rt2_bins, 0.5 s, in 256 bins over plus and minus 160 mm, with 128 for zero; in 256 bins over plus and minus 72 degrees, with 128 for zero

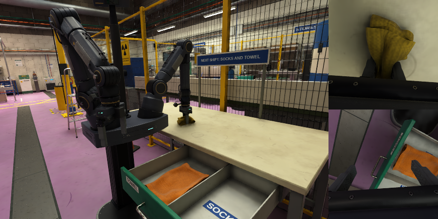R 360 -219 1003, 0 0 -100, -51 86 0, 110. L 66 452 834, 3 -1 -100, -97 24 -4, 23. Base. Camera 964 -446 1249, -77 59 -24, 62 78 -5

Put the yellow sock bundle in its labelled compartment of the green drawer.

0 128 128 128 128 128 128 0 128 128 133 127 128 128 219 128 128 128
